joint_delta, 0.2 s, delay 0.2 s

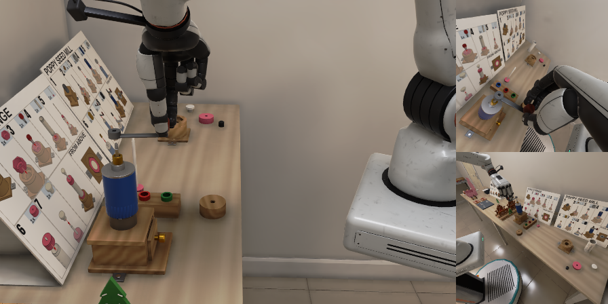R joints -46 15 94 -67 105 84, 504 272 287, -1 1 -100, 43 -90 -1, 16, tips 21 45 176, 34 83 178, 9 82 177, -15 61 79, -31 60 72. Torso joints 521. Base. Camera 105 914 606, 35 -82 -45, -91 -40 2

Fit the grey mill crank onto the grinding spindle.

R499501513508480526485t501511497i498492497m500496498r500500499l501500500 B500500500
